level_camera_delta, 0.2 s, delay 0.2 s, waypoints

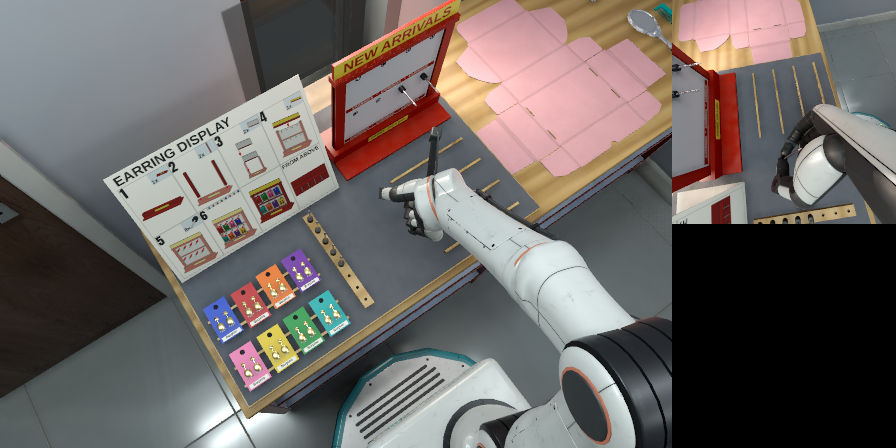R 125 975 440, -60 71 36, 78 62 8, 0, tips 24 49 154, 26 78 156, 9 64 89, -15 61 80, -31 59 72. Base. Camera 1096, 0 93 36, 100 0 0

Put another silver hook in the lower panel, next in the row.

R506486562506522528500t503520490i504481489m500500500r500500500l501499501 B500500500
